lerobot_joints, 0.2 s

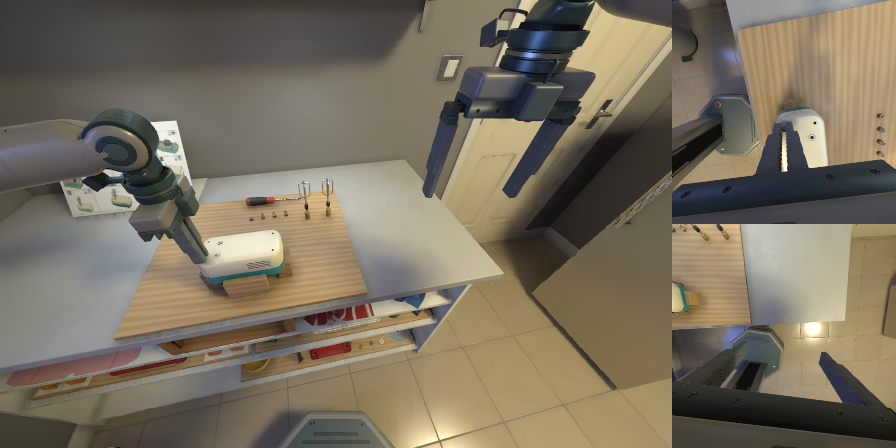R joints 126 47 -92 118 -57 100 -107, 451 -224 1194, 0 0 -100, 0 -100 0, 128. L joints 107 62 -95 130 102 -92 168, 450 302 1017, 0 0 -100, 98 18 0, 8. Torso joints 678. Base. Camera 137 1 1408, 73 0 -69, 0 -100 0
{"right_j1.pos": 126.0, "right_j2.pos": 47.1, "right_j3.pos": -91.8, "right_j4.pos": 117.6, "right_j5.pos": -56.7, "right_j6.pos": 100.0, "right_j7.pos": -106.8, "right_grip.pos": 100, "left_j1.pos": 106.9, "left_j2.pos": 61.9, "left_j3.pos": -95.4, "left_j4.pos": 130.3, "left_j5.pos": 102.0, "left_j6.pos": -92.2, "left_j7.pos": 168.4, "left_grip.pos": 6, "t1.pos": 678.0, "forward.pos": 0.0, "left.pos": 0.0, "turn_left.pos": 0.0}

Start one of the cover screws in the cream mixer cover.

{"right_j1.pos": 126.0, "right_j2.pos": 47.1, "right_j3.pos": -91.8, "right_j4.pos": 117.6, "right_j5.pos": -56.7, "right_j6.pos": 100.0, "right_j7.pos": -106.8, "right_grip.pos": 100, "left_j1.pos": 106.4, "left_j2.pos": 62.0, "left_j3.pos": -95.6, "left_j4.pos": 130.4, "left_j5.pos": 101.4, "left_j6.pos": -91.8, "left_j7.pos": 167.8, "left_grip.pos": 0, "t1.pos": 678.0, "forward.pos": 0.0, "left.pos": 0.0, "turn_left.pos": 0.0}
